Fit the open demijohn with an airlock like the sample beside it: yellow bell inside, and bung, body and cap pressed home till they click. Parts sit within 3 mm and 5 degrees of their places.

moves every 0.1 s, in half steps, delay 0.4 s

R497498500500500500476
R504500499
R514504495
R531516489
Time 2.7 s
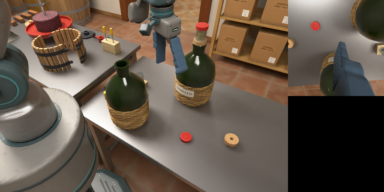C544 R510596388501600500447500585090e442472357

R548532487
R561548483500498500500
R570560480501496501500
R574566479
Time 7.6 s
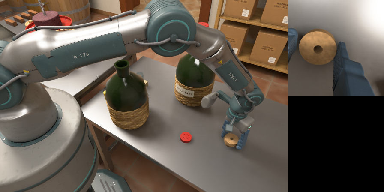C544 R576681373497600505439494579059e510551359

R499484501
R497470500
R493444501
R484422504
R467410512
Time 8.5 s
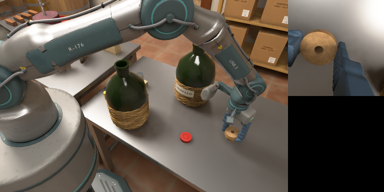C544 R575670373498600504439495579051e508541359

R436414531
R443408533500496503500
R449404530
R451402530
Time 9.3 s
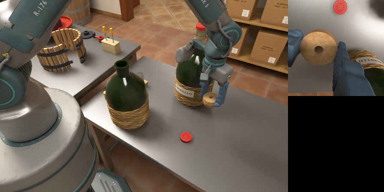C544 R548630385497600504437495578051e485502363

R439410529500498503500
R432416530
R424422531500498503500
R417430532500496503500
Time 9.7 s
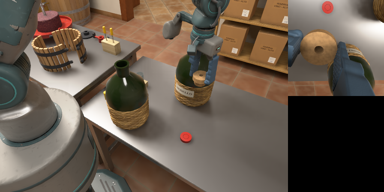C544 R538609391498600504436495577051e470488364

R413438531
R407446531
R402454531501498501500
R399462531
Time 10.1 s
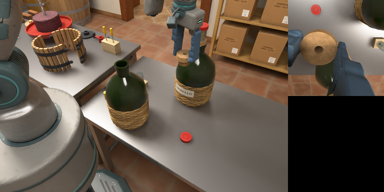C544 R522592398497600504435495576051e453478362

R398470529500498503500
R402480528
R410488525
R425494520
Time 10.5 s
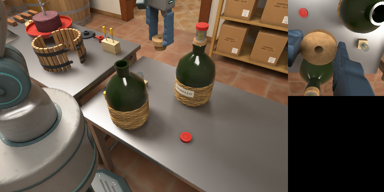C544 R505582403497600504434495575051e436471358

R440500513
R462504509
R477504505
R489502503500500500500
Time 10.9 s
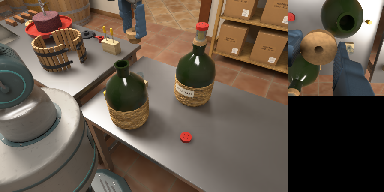C544 R482578409497600504433495574051e423468353

hold
hold
hold
hold
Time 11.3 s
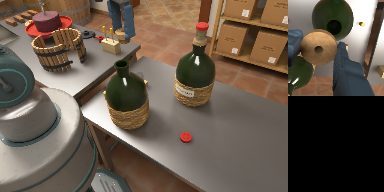C544 R474579411496600504433494574051e419467351

hold
R500498497
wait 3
R496512499
R494526500
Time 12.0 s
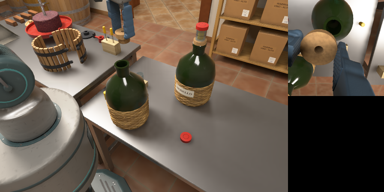C544 R474579411496600504433495574051e419467351

R483548505
R473568509
R473578509
R480576508
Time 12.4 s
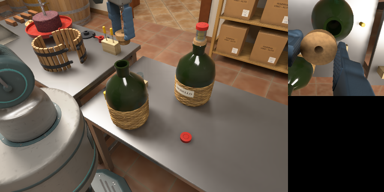C544 R474581411496600504433495574051e419467352

R489564503
R494550500
R497534497
R497524497
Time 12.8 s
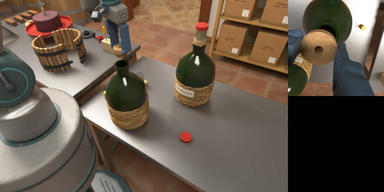C544 R470594413496600503433495574051e424468358

R500516497
R499512499
R499510499
R499516499
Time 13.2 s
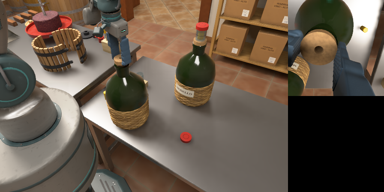C544 R469607414496600504433495574051e430471365

R499520499
R500522497
hold
hold
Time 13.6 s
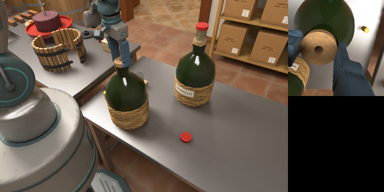C544 R469609414497600504433495574051e431471366

R499516499
R499510499
R499506499
R499500499
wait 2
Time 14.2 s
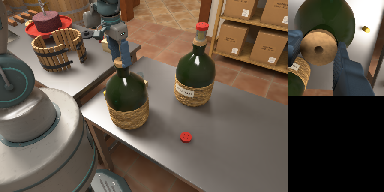C544 R469609414498600503433496574051e431471367

R499498499500500500500
hold
hold
hold
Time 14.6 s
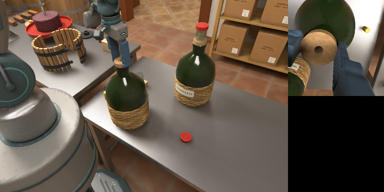C544 R469609414498600503433496574051e431471367

R499498499500500500515
hold
hold
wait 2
R499494499501500501500
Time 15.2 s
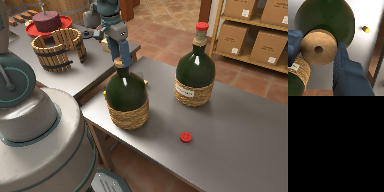C544 R469609414498600503433497574051e431471367

R497488500503498503500
R497480500
R497472500501500501488
R503460511
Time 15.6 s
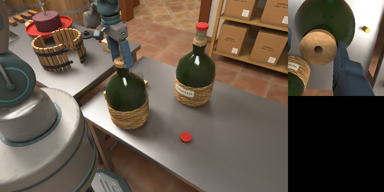C544 R469609414498600503433496574066e431471367

R508450528
R513462554499502499500
R520486575499504499500
R522520587497506500500
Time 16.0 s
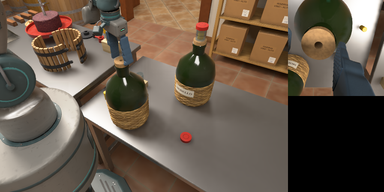C544 R468604415496600504433494574065e429470364

R524546588499508499500
R521566580500508497500
R518578571500508497500
R516586563500508497500
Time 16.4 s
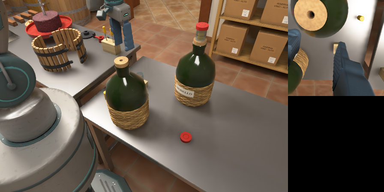C544 R472599428497600503434496575054e430471368

R514590558500510497500
R513592554501510499500
R513594551501508499500
R513592546500506497500
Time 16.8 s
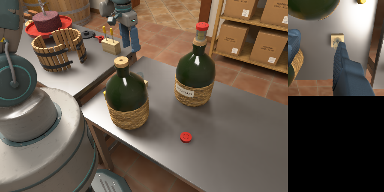C544 R477614446498600501439498579054e440481387

R511586540500504497500
R505574528501504499500
R503560517
R503540506
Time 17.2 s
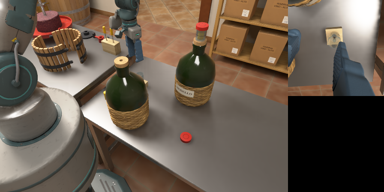C544 R479632457499600500444499583054e448495404

R500524500
R500510497
R500502497
hold
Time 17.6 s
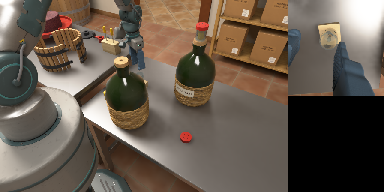C544 R481650464499600499447500585054e452509415

hold
hold
R500508503
R501522507
R504544513
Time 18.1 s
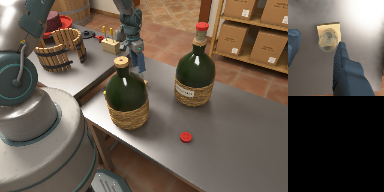C544 R481652464500600500447500585054e453511416

R505560514
R503562509
R500552503
R499536496
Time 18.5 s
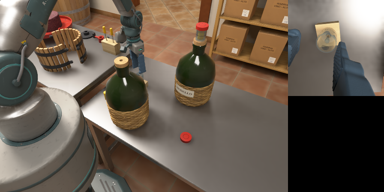C544 R481656466500600500447500585054e454513418

R501520496501500499497
R501508496
R501500496
hold
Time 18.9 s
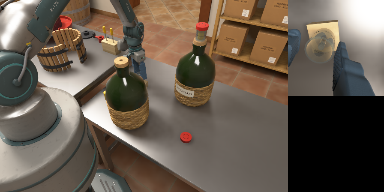C544 R482669468499600500447500585054e457524423

hold
R500498497500500500480
hold
hold
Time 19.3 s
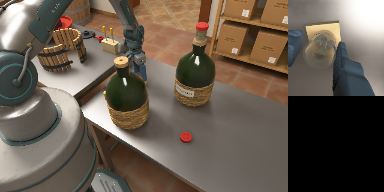C544 R482671468500600500447500585051e457526424

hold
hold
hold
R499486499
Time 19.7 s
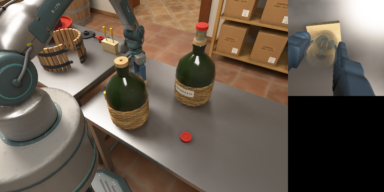C544 R483671467500600500447500585041e458526424

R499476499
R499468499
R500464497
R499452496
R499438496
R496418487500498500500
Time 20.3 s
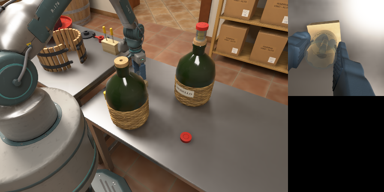C544 R482669467500600500447500585041e457525423

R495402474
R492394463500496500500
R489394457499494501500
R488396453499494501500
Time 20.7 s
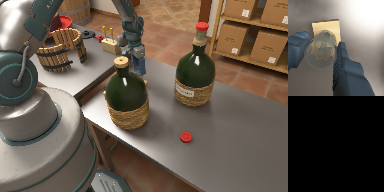C544 R482659467500600500447500585041e455517420

R487398452499494501500
R488398450499494501500
R488396450499492501500
R487396449499492501500
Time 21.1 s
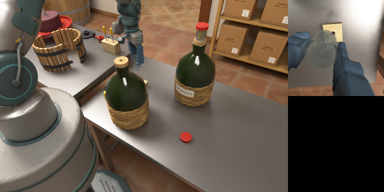C544 R481638460500600501444500583040e450500408

R487398449497494500500
R486402445497494500500
R484406437499492501500
R484412429499494501500
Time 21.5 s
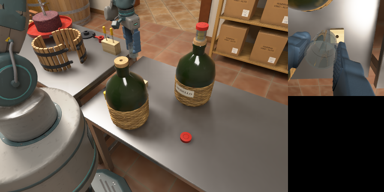C544 R478616450500600501440499580040e442485392

R482424420499496501500
R479452415499496501500
R479480415497496500500
R483508430
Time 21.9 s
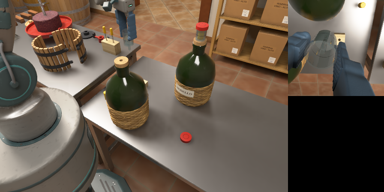C544 R475595438500600501436499576040e432474374

R487524449
R492524469
R496516484
R497508494
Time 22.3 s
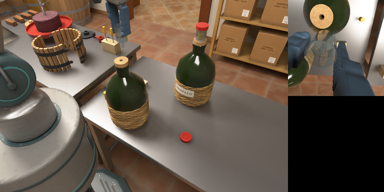C544 R471584420500600501433499574040e422468358

hold
hold
hold
R497506497
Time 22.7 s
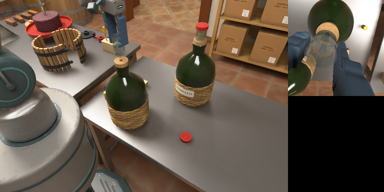C544 R470589413500600500433500574040e421468355

R499516499
R499524499
R499526499
R499524499
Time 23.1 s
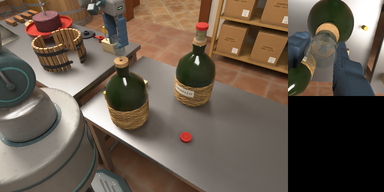C544 R470590413500600500433500574040e421468355

R497520497
R497516497
R497514497
R497512497
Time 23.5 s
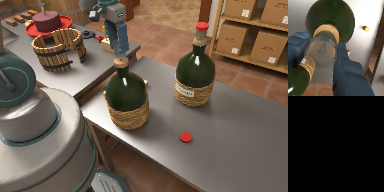C544 R470595413500600500433500574040e423468358

R497512497
R497516497
R497520497
R497520497
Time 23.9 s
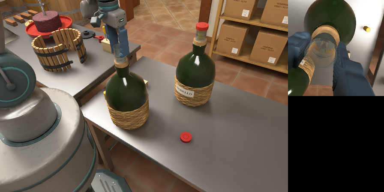C544 R470599413500600500433500574040e425469360

hold
R497514497
R497510497
R497504497
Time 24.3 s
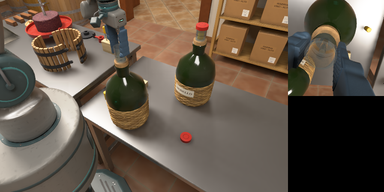C544 R470599413501600499433501574040e426469361

R497502497501500501500
R497500497
hold
hold
R499498499500500500500
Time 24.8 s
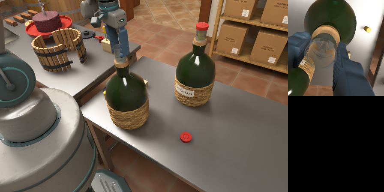C544 R470599413501600500433501574040e426469361

hold
hold
hold
R499498499500500500513
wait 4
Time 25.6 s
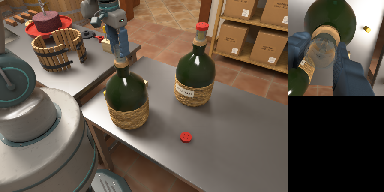C544 R470599413500600500433501574040e425469361

hold
R497496497
R496492499
R494486500501500501500
R497476500
R499464499
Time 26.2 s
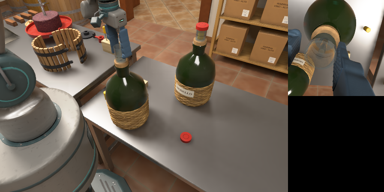C544 R470599413500600500433501574054e426469361

R497446500
R488436511500500500482
R471444531
R457470550
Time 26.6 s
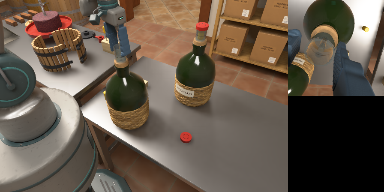C544 R469596413500600500433500574054e424469359

R446506563499500501500
R442538564
R445568556500500503500
R451586544499500504500
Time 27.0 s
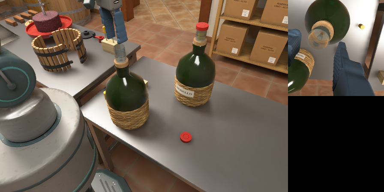C544 R466584416500600500433500574051e419467354

R457598536
R461602529500500503500
R464604521
R470606518500500503500
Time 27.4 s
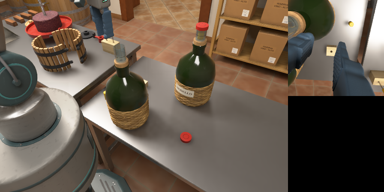C544 R455591430500600499433501574036e421469364

R473608515
R474610511500500503500
R476610504
R480608502501500501500
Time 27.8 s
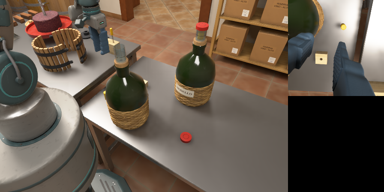C544 R446613437498600497433501574036e426476383

R483602500501500501500
R489590497501500501500
R493574496
R496554496
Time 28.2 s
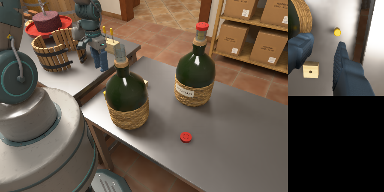C544 R441637440496600495433501574036e430488403

R497534497
R499518499
hold
hold
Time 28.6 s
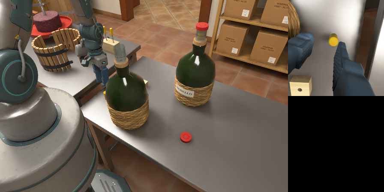C544 R438658441495600495433500574036e434503418

hold
hold
R499506501
R499518504
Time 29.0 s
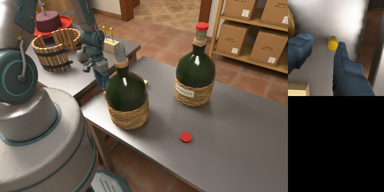C544 R438663441495600495433500574036e434507421

R498536513
R500546520
R500548514
R500542503
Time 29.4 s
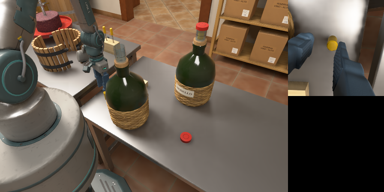C544 R438664441495600496433500574036e434507422

R500530494
R501516496500500500497
R501504496
R501500496
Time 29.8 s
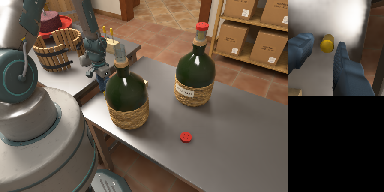C544 R438674444495600495433500574036e435516428

hold
hold
R500496497501500501486
hold
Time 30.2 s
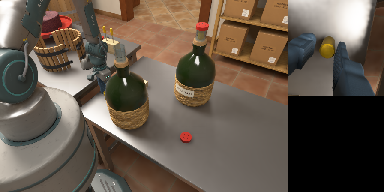C544 R438678444495600495433500574033e436521430

R500498497
hold
R499498499501500499495
hold
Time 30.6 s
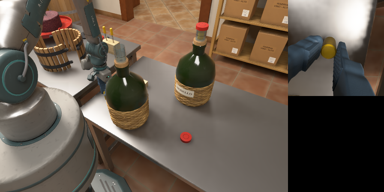C544 R438678444494600495433500574023e437521430

hold
hold
R500486497
R500468497
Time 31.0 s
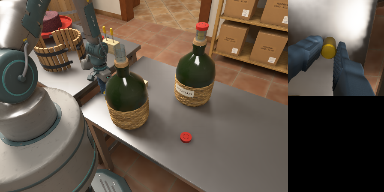C544 R438678444495600496433500574022e437521430

R501442496
R506420494
R512404489
R517394486
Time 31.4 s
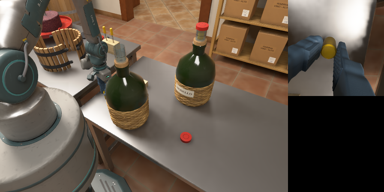C544 R438677444495600496433500574022e437520429

R519390485497500500500
R517390483
R517390483
R517390483
